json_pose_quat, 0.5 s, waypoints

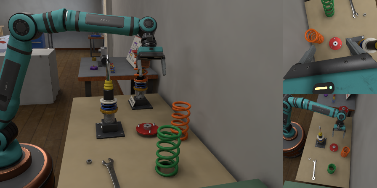R 722 -441 290, -14 -51 -85, -96 27 0, 99. Camera 193 -1257 529, 47 82 -33, 87 -49 3
{"arm": {"position": [0.722, -0.441, 0.290], "rotation": [0.217, 0.580, -0.768, 0.165], "gripper": 0.099}}

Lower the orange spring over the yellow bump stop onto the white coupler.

{"arm": {"position": [0.809, -0.553, 0.232], "rotation": [0.220, 0.577, -0.769, 0.165]}}
